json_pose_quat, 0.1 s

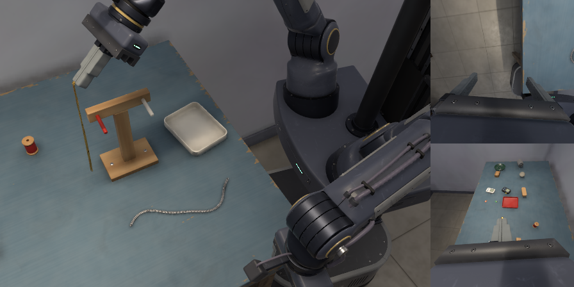R 661 36 348, 71 28 -64, 36 -93 0, 0. L 396 412 139, 0 0 -100, 0 -100 0, 110. Camera 634 637 905, -21 -58 -79, -95 30 4
{"right": {"position": [0.661, 0.036, 0.348], "rotation": [0.077, -0.891, -0.166, -0.415], "gripper": 0.000}, "left": {"position": [0.396, 0.412, 0.139], "rotation": [0.001, 1.000, 0.000, -0.001], "gripper": 0.110}}

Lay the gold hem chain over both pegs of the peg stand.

{"right": {"position": [0.642, 0.015, 0.346]}, "left": {"position": [0.395, 0.412, 0.139], "rotation": [0.000, 1.000, 0.000, -0.001]}}
